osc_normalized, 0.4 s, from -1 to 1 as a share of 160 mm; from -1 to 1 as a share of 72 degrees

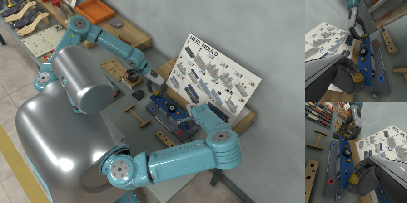R 509 -122 121, -1 0 -100, 65 76 -1, 30, tips 15 24 124, 24 69 125, 7 70 125. L 511 116 121, 0 1 -100, -57 82 0, 30, tips 15 -24 124, 24 -70 125, 7 -69 125. Base. Camera -103 -566 1176, 41 48 -78, 75 -66 -1

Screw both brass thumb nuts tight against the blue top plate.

[0.005, 0.000, 0.001, 0.002, -0.002, 0.342, 0.38, 0.000, 0.000, 0.000, 0.000, 0.000, 0.000, 0.000, 0.000, 0.000, 0.001, -0.005, 0.002, 0.000, 0.003, 0.340, 0.37, 0.000, 0.000, 0.000, 0.000, 0.000, 0.000, 0.000, 0.000, 0.000, 0.000, 0.000, 0.000]
